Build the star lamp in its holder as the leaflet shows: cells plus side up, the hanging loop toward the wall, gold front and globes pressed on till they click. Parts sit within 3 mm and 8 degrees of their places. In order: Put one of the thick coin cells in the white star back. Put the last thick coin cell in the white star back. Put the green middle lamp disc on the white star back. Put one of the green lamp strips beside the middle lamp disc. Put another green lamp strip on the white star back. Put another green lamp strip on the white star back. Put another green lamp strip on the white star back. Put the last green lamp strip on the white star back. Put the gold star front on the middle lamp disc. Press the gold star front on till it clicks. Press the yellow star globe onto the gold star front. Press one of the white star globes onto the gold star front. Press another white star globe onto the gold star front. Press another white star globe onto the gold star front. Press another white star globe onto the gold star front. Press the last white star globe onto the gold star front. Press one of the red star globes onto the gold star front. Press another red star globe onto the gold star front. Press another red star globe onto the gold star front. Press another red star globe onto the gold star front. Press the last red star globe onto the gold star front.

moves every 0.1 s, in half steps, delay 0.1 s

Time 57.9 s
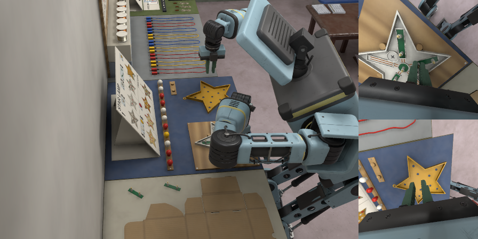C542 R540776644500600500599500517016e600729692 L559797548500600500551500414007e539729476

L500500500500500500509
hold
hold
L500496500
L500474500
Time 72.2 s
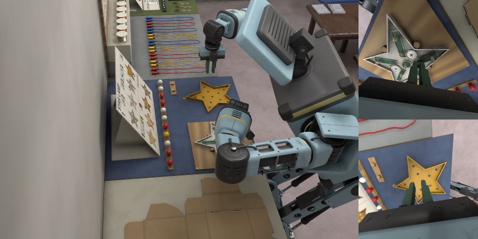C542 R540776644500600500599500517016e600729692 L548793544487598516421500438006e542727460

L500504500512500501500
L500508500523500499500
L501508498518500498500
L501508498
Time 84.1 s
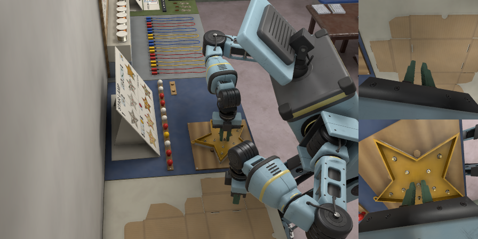C542 R551797555501600501600499496016e540730630 L551777464501600500488500401016e600728405

hold
hold
hold
R500476500500504500500
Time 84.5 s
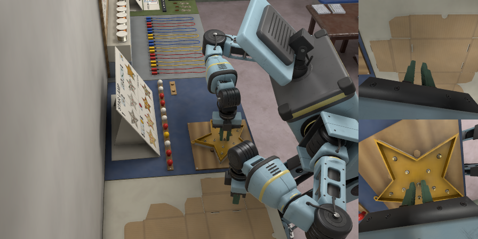C542 R551797555501600500600499496016e540730630 L551777464500600500488500401016e600728405

R494454501500510500500
R471452504500520500500
R444464508500530500519
R426480512500536500500
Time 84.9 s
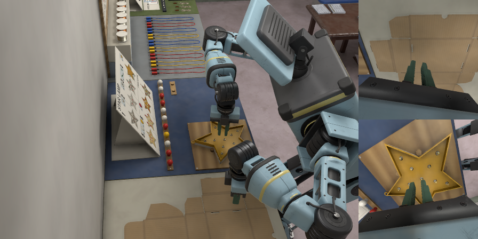C542 R545788555501600500598499482017e541725632 L551777464500600500488500401016e600728405

R419494512500536500500e504494512
R417500511499536502500e502494504
R417500511499538502500
R418500514500538500500
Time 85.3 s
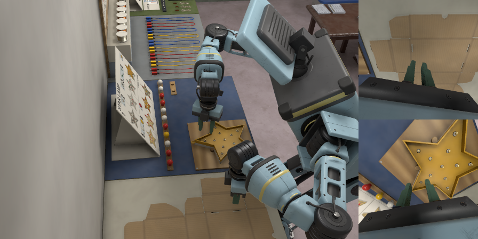C542 R527787558501600500590499456035e541725633 L551777464500600500488500401016e600728405

R418500514500536500500
R417498511501536503500
R417500511501536503500
R419500512500536500500e494498477
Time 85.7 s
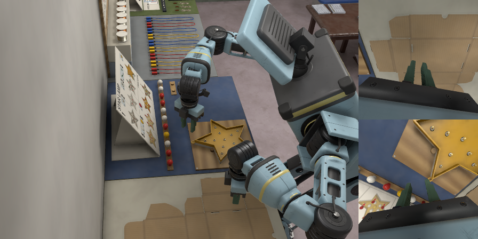C542 R509787560500600500574500433035e540726630 L551777464500600500488500401016e600728405

R420502513500536500500
R424504511499534502500
R434512508499530502500
R461522504501522503500
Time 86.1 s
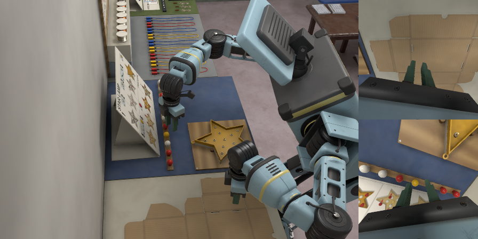C542 R493788562501600499555499417035e539728624 L551777464500600500488500401016e600728405

R484526501501512503500
R497518501
hold
hold
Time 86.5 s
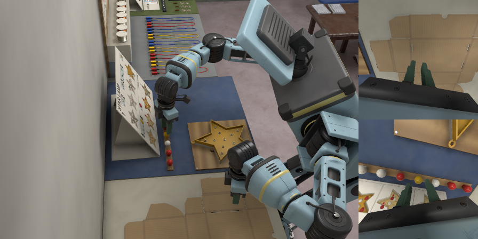C542 R491792563500600500551500414035e539730623 L551777464500600500488500401016e600728405

hold
R502514501501500498500
R503530499
R501536498
R498528499
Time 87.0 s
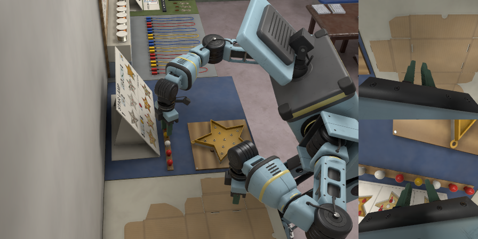C542 R491796562500600500551500414035e539733623 L551777464501600500488500401016e600728405

R500516500
R501506498
hold
R500500500500500500475
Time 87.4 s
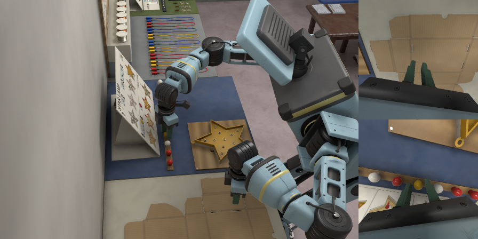C542 R491799562500600500551500414035e538734622 L551777464500600500488500401016e600728405

hold
hold
hold
hold
hold
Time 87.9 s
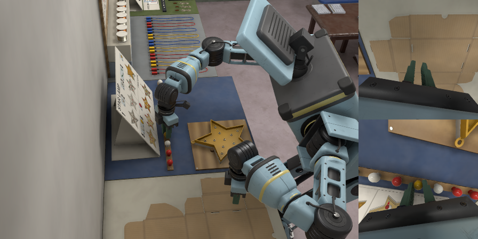C542 R491799562500600500551500414021e539734622 L551777464500600500488500401016e600728405

R500496500
R503472499e501480503
R513446499e502464508
R546442493500502500500e506464526
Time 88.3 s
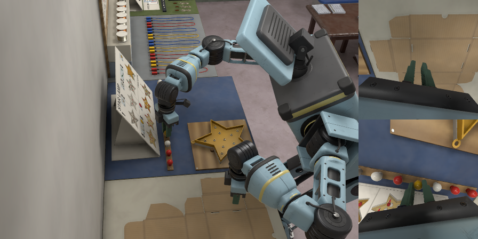C542 R492793562500600500551500414021e539730623 L551777464501600500488500401016e600728405

R581454488500504500500e510466538
R602476485501504498500e509476536
R611488484499504497500e508484530
R613496483499504497500e507490525
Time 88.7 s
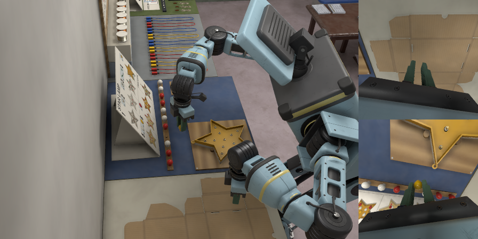C542 R512786560500600500548500412021e541724631 L551777464501600500488500401016e600728405

R615496484500504500500e506490519
R613496483500504500500e503490509
R615498482499504497500e501490498 Le500500500
R609500483499504497500e498492492
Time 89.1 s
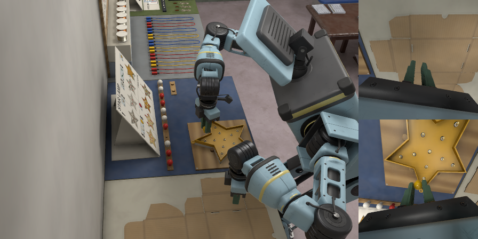C542 R537786557500600500546500411021e541722633 L551777464501600500488500401016e600729405

R598504485501504498500e496492485
R564522491501504498500
R527530497
R506522499
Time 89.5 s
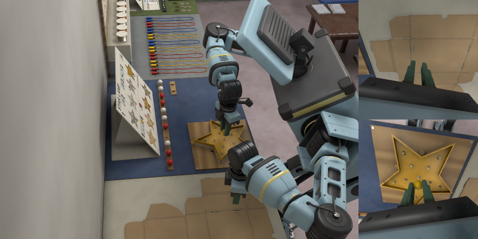C542 R551789555500600500543500410021e541723630 L551777464501600500488500401016e600728405

hold
hold
R498510499
R498518499
R498520499
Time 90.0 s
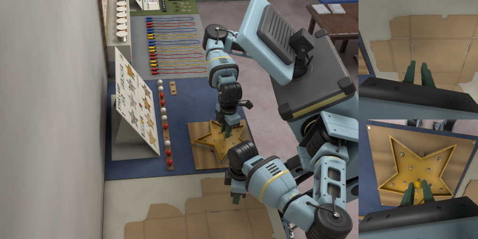C542 R551791555500600500543500410021e540724630 L551777464500600500488500401016e600728405

R500516500
R500514500
R499514502
R499516502
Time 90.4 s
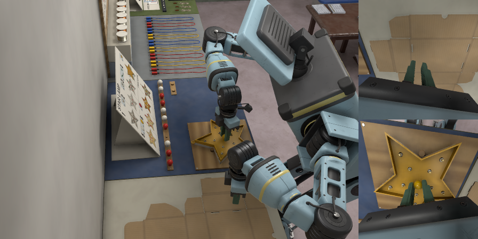C542 R551794555500600500543500410021e540726630 L551777464500600500488500401016e600728405

R499520502
R499520502
hold
R500510500
R500502500
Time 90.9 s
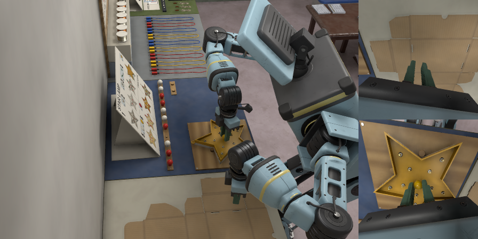C542 R551794555500600500543500410021e540726630 L551777464500600500488500401016e600728405

R500500500
hold
hold
R500500500500500500510
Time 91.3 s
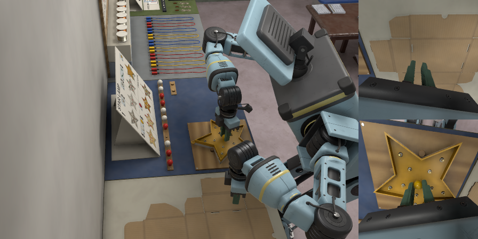C542 R551794555500600500543500410021e540726630 L551777464500600500488500401016e600728405

R500500500500500500508
hold
hold
R499484502
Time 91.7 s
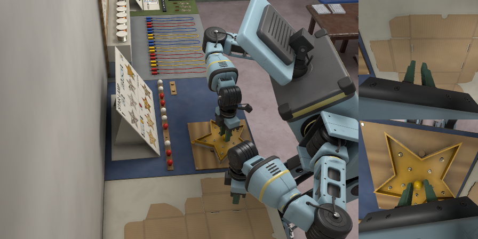C542 R551794555500600500543500410029e540726630 L551777464500600500488500401016e600728405

R498456503
R485446521
R463458554e520476560
R444478581500500500506e531488582
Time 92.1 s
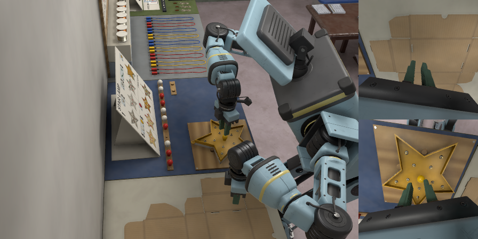C542 R547785560500600500543500410029e543721636 L551777463500600500488500401016e600728405

R437492592e536500588
R435498594e540506583
R437500595500500500500e541508574
R438502593e541508567
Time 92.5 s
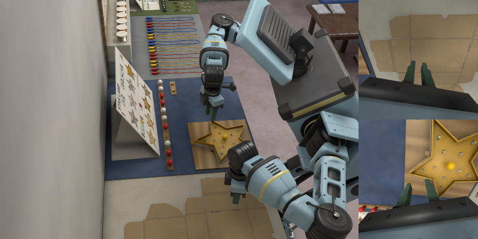C542 R533784580500600500544500410035e551722655 L551777464500600500488500401016e600728405

R435502594e541508557
R435500594e536508549
R435500594e533508540
R437502592e529506535
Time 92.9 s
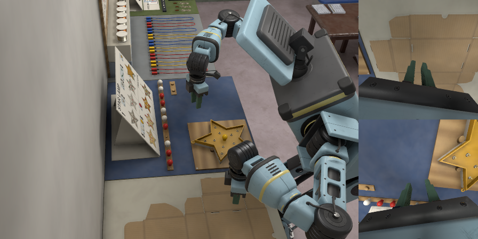C542 R519785600501600500544499410035e559724666 L551777464501600500488500401016e600728405

R435500594
R437500595
R438500593
R437502592
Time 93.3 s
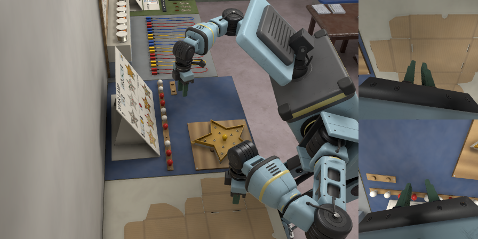C542 R505785620501600500544499410035e563726671 L551777464500600500488500401016e600728405

R435502594e503500502
R437500592
R435498594
R439508589
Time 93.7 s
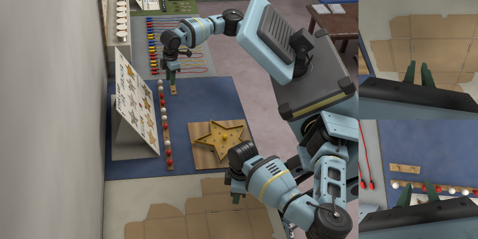C542 R491785640501600499544499410035e562727670 L551777464500600500488500401016e600728405

R443518580
R458528558
R479536527
R493530507
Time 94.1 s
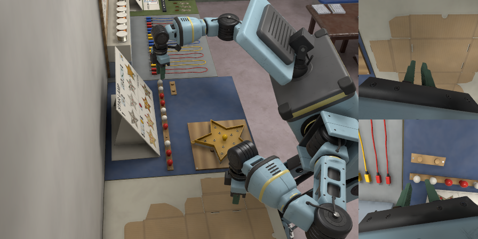C542 R482790653501600500544499410035e558730666 L551777464501600500488500401016e600728405

hold
R498502499
hold
hold
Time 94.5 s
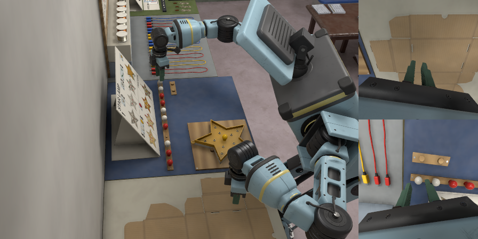C542 R482792653500600500544500410035e558731665 L551777464500600500488500401016e600728405

R499516497
R499530497499502502500
R498534499e500508500
R500528500
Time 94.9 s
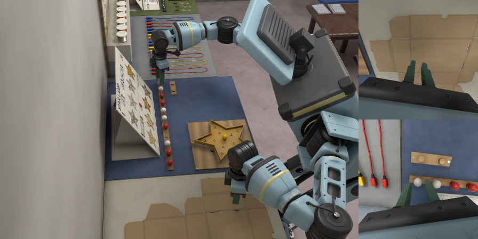C542 R482797653500600500543500410035e557733665 L551777464501600500488500401016e600728405

R500516500
R500506500
hold
R500500500500500500475
